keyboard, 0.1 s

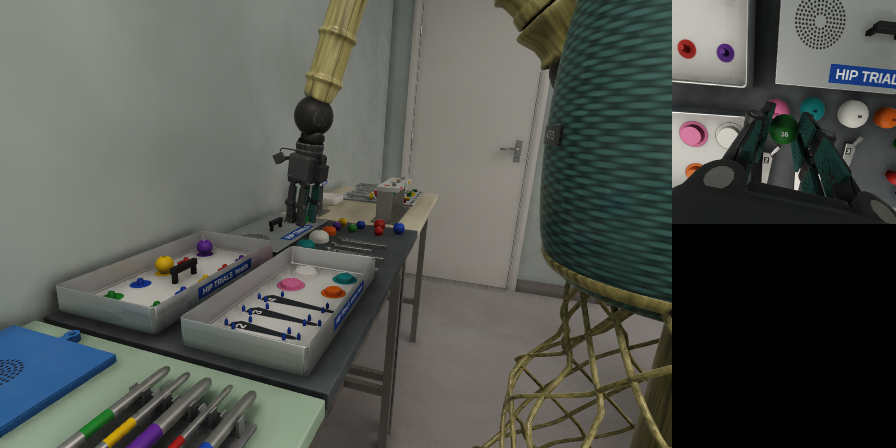R -75 214 899, -11 99 8, 51 -1 86, 33. Base. Camera 320, 1 25 97, 100 -4 0

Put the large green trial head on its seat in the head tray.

> a18 f1 s16 x2
